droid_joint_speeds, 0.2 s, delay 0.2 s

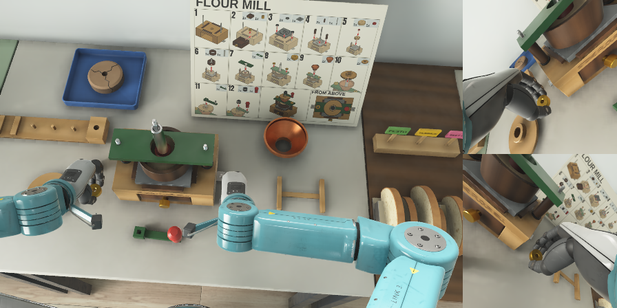R joints 57 38 -92 120 16 -82 90, 400 -119 55, 0 0 -100, 100 0 0, 22, tips 15 27 124, 24 64 126, 6 64 125. L joints 49 51 -82 123 15 -74 80, 405 186 55, 1 0 -100, -100 0 -1, 22, tips 15 -28 125, 25 -65 125, 6 -65 125. Torso joints 407. Base. Camera 119 -123 918, 42 1 -91, 6 -100 2

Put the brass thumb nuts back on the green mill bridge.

[0.06, 0.07, -0.01, 0.06, 0.06, 0.11, -0.15, 0.92, 0.000, 0.000, 0.000, 0.000, 0.000, 0.000, 0.000, 0.000, 0.000, 0.00, 0.00, 0.00, 0.00, 0.00, 0.00, 0.00, 0.93, 0.000, 0.000, 0.000, 0.000, 0.000, 0.000, 0.000, 0.000, 0.000, 0.000, 0.000, 0.000, 0.00]
